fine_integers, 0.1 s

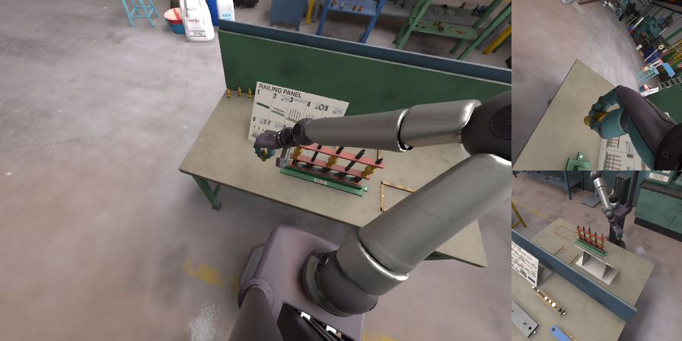R 370 314 223, 6 3 -100, 5 100 3, 4, tips 15 37 124, 24 54 125, 6 58 125, -10 43 56, -22 41 51. Base. Head 25 62. Camera 1 181 835, 43 20 -88, 42 -91 0
36984,31412,22311,713,30801,514,380,1528,3723,12394,2387,5406,12531,635,5799,12478,-1048,4318,5609,-2182,4140,5079,0,0,0,4303,10816

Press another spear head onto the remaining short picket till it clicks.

39122,25376,25339,1110,30758,367,0,1701,5278,11809,2240,4772,12229,591,4988,12075,-1070,4344,5600,-2124,4101,5136,5,2,0,4294,10814
